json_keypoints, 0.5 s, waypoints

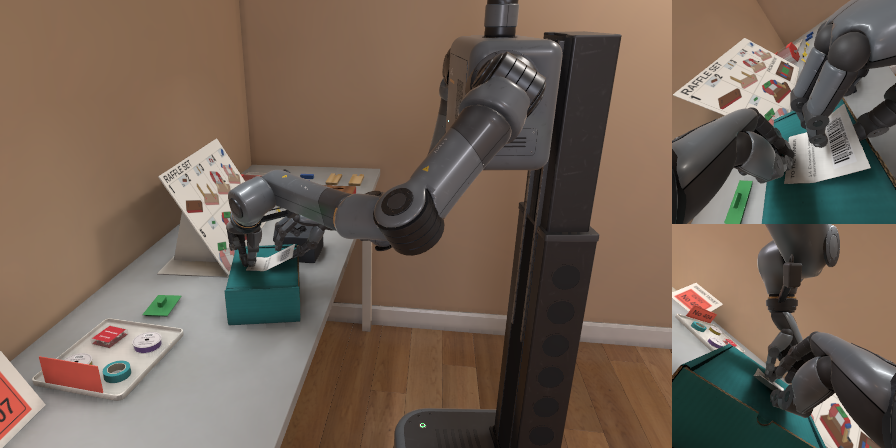R 499 54 125, 64 7 -77, 77 8 64, 20, tips 17 27 123, 25 64 125, 6 64 125, -13 40 66. L 583 64 100, 3 -8 -100, -44 89 -9, 0, tips 17 -42 122, 24 -52 125, 6 -49 124, -14 -43 56. Base. Camera 327 1170 622, 5 -93 -36, -100 -5 -2
{"right": {"points": [423.0, 45.4, 217.4, 483.9, 52.1, 112.2, 514.7, 55.3, 137.9], "thumb": [16.8, 27.2, 123.2], "index": [25.1, 64.2, 124.8], "middle": [5.6, 63.6, 125.0], "ring": [-13.1, 40.1, 66.3]}, "left": {"points": [579.3, 73.5, 220.0, 578.8, 72.5, 99.6, 587.6, 54.6, 101.4], "thumb": [16.9, -42.5, 122.0], "index": [23.9, -52.1, 124.9], "middle": [5.6, -48.9, 123.7], "ring": [-13.5, -42.6, 56.4]}, "base": [0.0, 0.0, 0.000]}

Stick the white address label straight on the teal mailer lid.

{"right": {"points": [419.7, 45.0, 218.3, 481.1, 51.6, 113.6, 510.5, 54.7, 138.1], "thumb": [16.9, 28.6, 124.2], "index": [25.0, 63.9, 124.9], "middle": [5.6, 63.7, 125.0], "ring": [-13.3, 40.1, 65.9]}, "left": {"points": [579.1, 74.9, 214.1, 577.9, 74.4, 93.7, 586.7, 56.5, 95.3], "thumb": [17.9, -45.5, 121.0], "index": [22.9, -45.4, 122.1], "middle": [5.6, -46.1, 122.3], "ring": [-13.5, -41.6, 59.6]}, "base": [-0.1, 0.0, 0.001]}
